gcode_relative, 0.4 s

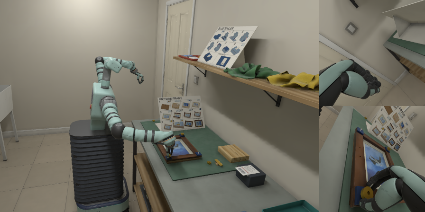R 404 -561 895, 0 0 -100, 61 80 0, 28, tips 13 19 105, 20 60 106, 5 60 106. L 410 361 1156, 1 0 -100, -100 3 -1, 0, tips 12 -36 104, 20 -41 105, 6 -43 105. Base. Camera -44 -1661 1635, 30 90 -33, 95 -30 5

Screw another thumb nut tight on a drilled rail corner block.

T1 G91 G1 X0.6 Y0.6 Z0.6 A0.2 B-0.4 C31.8 S20.8
T1 M100 (thumb) 0.2 5.0 -0.9
T1 M100 (index) 0.0 -3.1 -1.0
T1 M100 (middle) 0.0 -1.8 -0.9
T2 G91 G1 X0.6 Y-0.1 Z-0.1
